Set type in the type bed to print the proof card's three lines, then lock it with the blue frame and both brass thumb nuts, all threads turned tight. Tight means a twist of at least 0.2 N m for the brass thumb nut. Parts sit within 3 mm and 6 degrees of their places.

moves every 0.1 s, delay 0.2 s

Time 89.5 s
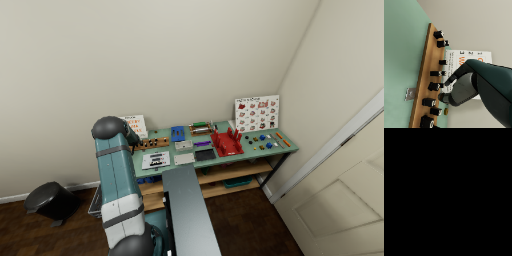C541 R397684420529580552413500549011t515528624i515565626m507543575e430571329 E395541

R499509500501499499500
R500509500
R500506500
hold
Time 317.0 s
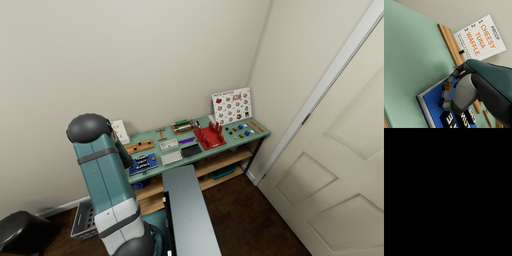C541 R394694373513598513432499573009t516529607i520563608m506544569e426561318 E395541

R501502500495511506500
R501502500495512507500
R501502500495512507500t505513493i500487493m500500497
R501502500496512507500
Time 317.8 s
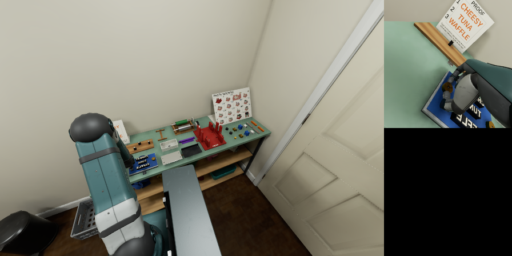C541 R393694372494600498460500592010t513529607i518564608m507544563e427561318 E395541

R502502500497512508500
R502502500497512508500t509513493i502486494
R502502500498510507500
R502503500498509506500
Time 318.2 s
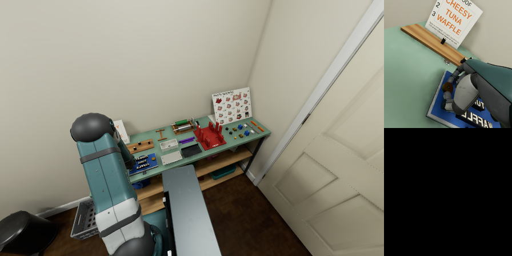C541 R393694372482598496475500597010t510529607i518564608m507545563e428561319 E395541

R502503500498506504500
Rt513513493
hold
hold
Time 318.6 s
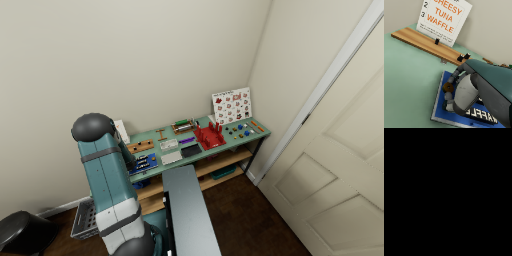C541 R393694372475597496484500599010t509529607i517564608m507545563e428561319 E395541

R500500500500500500500
Rt514514493i502486494
hold
hold
Rt507510496i502490496
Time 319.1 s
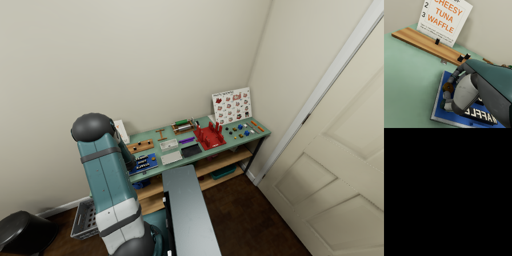C541 R393694371476597497483499599011t514529607i517565608m507545563e427561319 E395541

R501502501499502501500t500503499i500497499
R502503501t497499500i500501500
Rt496496501i499504500
R502503501499501500500t497494500i499506500m500500501
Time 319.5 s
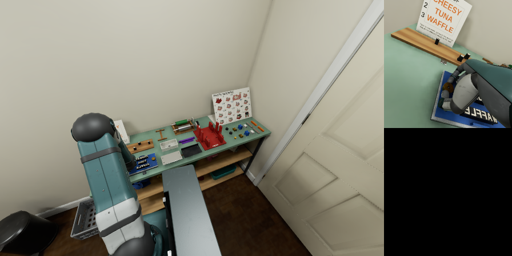C541 R393694372475597496484499599011t516528607i517565608m507545563e428561320 E395541

Rt499492500i499508499m500499505
Rt500492500i499505499m500498507
Rt502493500i500504499m500498508
Rm500500506
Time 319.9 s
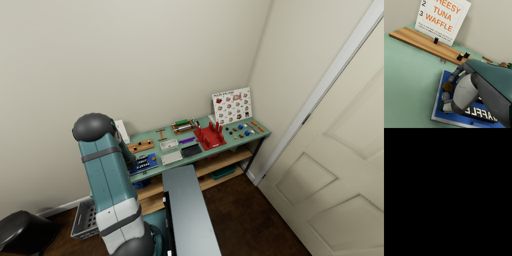C541 R393695372475597496485500599020t514523606i517571608m507544566e428562320 E395541

R500501499m500501505
Rt500502500i500496500m500501502
Rt500507499i501492498m500500498
Rt501512498i502489497
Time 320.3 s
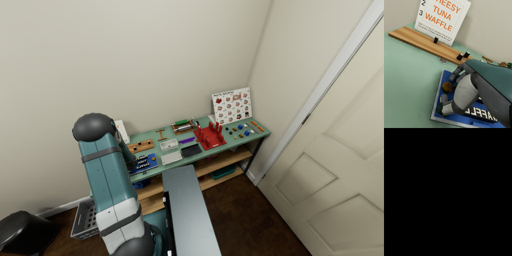C541 R393695372475597496485501599025t516519606i517574607m507543573e428562320 E395541

R500500500501499500500m500500497
R499500500501495496500t500497501i499506502m500500503
R499499500502491493500t500493502i498509503
R499499501503487491500t500492502i498509503
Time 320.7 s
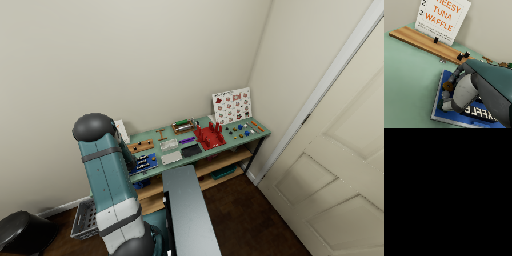C541 R394695372476597496484500599012t517527605i518565605m507543571e428562319 E395541

R499499501503486489500t500494501i499503501
R500500500503485489500
R500500500504485490500t499500500i500499500
R499500500505485490500t499502500
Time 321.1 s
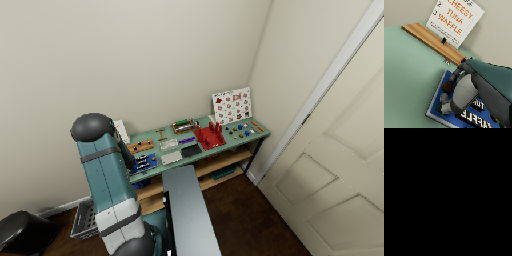C541 R394695372491600496465500594024t517519607i516574608m507543574e428561319 E395541

R499500500506485491500t500502500i500499500
R499500499506485491500
R499500499506485491500t500501500
R499500500507485492500
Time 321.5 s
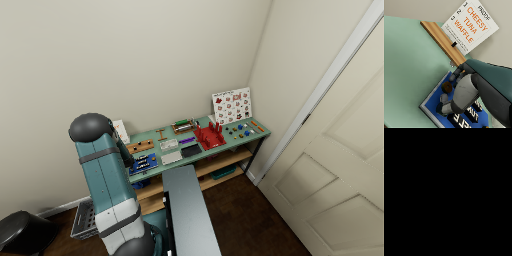C541 R394694372506600504444500583022t516520607i517573608m507543574e427561318 E395541

R499501500507487493500
R500501499505490494500
R500501499503493496500
R500501500502497498500i500499500
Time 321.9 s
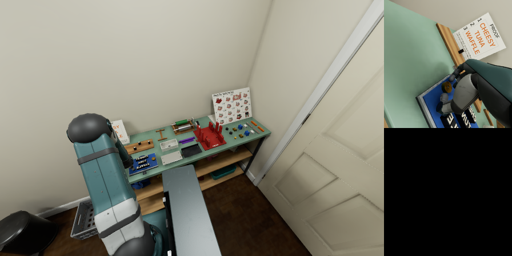C541 R394694373515597516428500569021t516521607i517572608m507543574e426561318 E395541

hold
hold
Rt501505499i501495500
hold
hold
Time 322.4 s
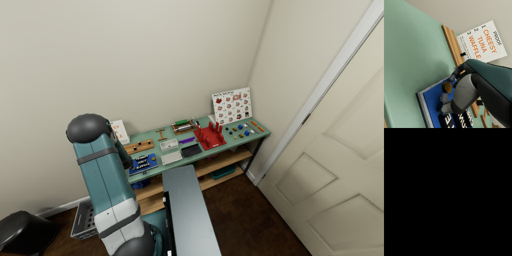C541 R394694373517597520425500566021t516521607i517572607m507543574e426561318 E395541

Ri500496500
Ri500496501
R500501500t500502501i500496501
Rt500498500i500501500
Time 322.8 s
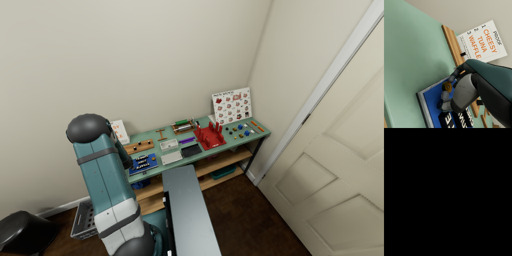C541 R394694373517597519425500566013t517526606i517566607m507543574e426561318 E395541

Rt500504498i500496498m500500498
Rt501509496i502492496m500500497
Rt501513496i502488495m500500497
Rm500500497
R500500500498504502500t501513496i502487495m500500497
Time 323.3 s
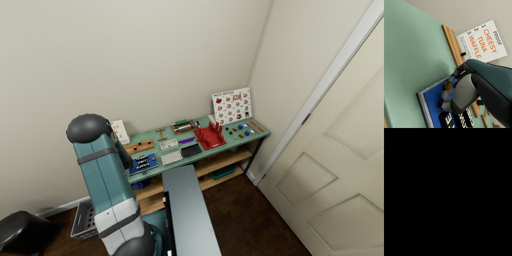C541 R394695373517597519425500566011t517528605i518564606m507543572e426561318 E395541

R500501500495508504500m500500497
R500501500495510505500t502512495m500500497
R500501501495511506500
R501501501495511506500m500500497
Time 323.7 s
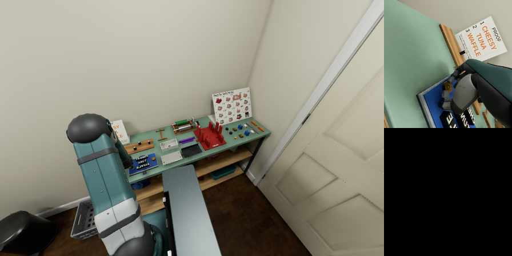C541 R394694373514598514430500572010t516528606i518564607m507544569e426561318 E395541

R501501500495511506500
R500501500495511507500m500500497
R500501500496511507500
R501501500496511507500
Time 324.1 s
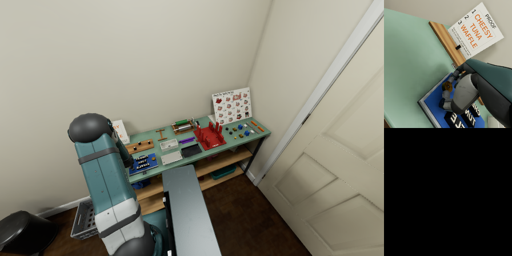C541 R394695372507600504443500582009t515529607i518563607m507544566e427561318 E395541

R501501500496512507500t506512494m500501498
R501501500496512507500
R502502501497512507500
R502502500497512507500
